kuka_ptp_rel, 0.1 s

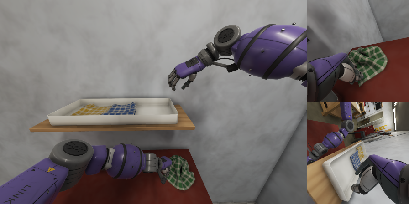R joints 128 38 -91 70 -52 67 100, 573 -115 525, 60 11 -80, -19 98 0, 30, tips 15 24 124, 21 69 126, 4 69 125, -12 70 122. L joints 88 11 -118 72 44 -22 56, 525 -74 31, 7 -6 -100, -73 68 -9, 0, tips 15 -47 124, 25 -45 124, 4 -46 125, -13 -47 122. Torso joints 524. Base. Head 0 20. Camera 116 0 621, 94 0 -34, 0 -100 0

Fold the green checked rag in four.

R: GRIP(30.1)
L: PTP_REL {A1 0.14, A2 0.17, A3 0.12, A4 0.40, A5 -0.05, A6 -0.24, A7 0.05}
L: SET_thumb({thumb_x -1.3, thumb_y 12.1, thumb_z 5.1})
L: SET_index({index_x 0.6, index_y -7.9, index_z 3.8})
L: SET_middle({middle_x 0.0, middle_y -4.7, middle_z 1.9})
L: SET_ring({ring_x 0.0, ring_y -1.3, ring_z 0.0})
